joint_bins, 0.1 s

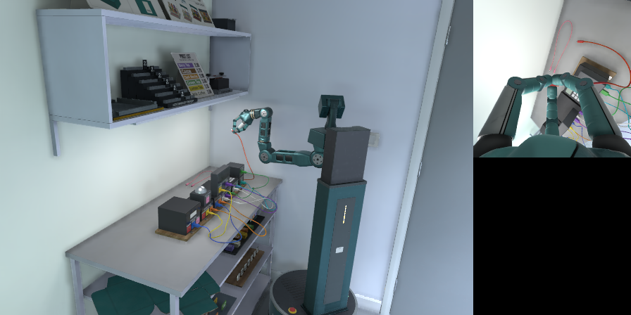R joints -36 75 106 5 -102 -169, 521 357 1188, 40 50 -77, -69 -39 -61, 4, tips 0 -7 149, 6 4 150, -14 8 152. Torso joints 481. Base. Camera -1463 1131 1671, 89 -35 -30, -36 -93 4

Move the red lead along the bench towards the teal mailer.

132 134 136 134 126 130 0 128 128 128 128 128 128 128 128 128 128 128 128 128
